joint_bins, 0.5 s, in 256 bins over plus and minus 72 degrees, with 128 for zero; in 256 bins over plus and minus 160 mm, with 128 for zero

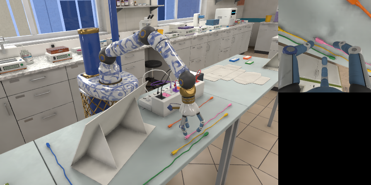R joints -18 60 -23 71 29 46 -102, 671 59 45, 14 4 -99, 0 100 4, 58, tips 0 -41 147, 30 17 147, -30 17 147. Torso joints 582. Base. Camera 1070 -587 593, -70 58 -42, 65 76 -4

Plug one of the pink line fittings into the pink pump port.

128 128 128 128 128 128 128 62 128 128 128 119 123 127 138 123 127 128 128 128 128
